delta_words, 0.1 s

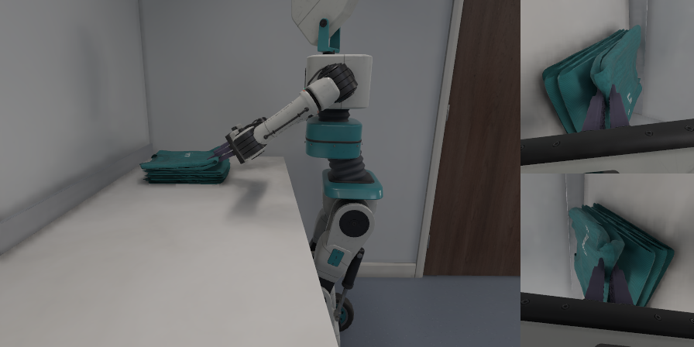R -200 310 1521, -84 48 -26, 49 87 0, 9. L -203 309 1363, -84 47 26, -49 -87 0, 8. Base. Camera 399, 0 26 97, 100 -1 0

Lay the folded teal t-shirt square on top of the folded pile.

R right 2 down 9 away 1 tipaway 0 close 4 L right 3 down 9 tipaway 0 close 3 B500500500
